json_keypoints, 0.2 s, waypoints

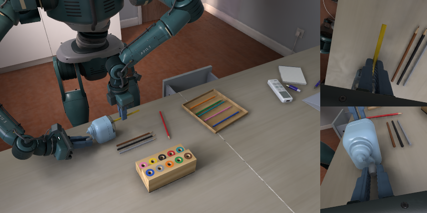R 409 -139 28, -15 89 -42, 99 16 -1, 13. L 373 9 68, 1 1 -100, 99 17 1, 6. Base. Camera 1124 -171 762, -70 31 -65, 40 92 0
{"right": {"points": [427.9, -245.8, 78.4, 393.1, -141.2, 28.1, 425.8, -135.8, 27.6]}, "left": {"points": [372.3, 8.1, 187.6, 385.7, 11.5, 67.7, 360.2, 7.1, 67.5]}, "base": [0.0, 0.0, 0.000]}

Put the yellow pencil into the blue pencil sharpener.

{"right": {"points": [427.8, -245.6, 78.4, 393.7, -141.0, 28.1, 425.1, -135.8, 27.7]}, "left": {"points": [373.1, 4.4, 187.7, 384.8, 6.9, 67.8, 363.2, 3.2, 67.6]}, "base": [-0.2, 0.0, 0.000]}
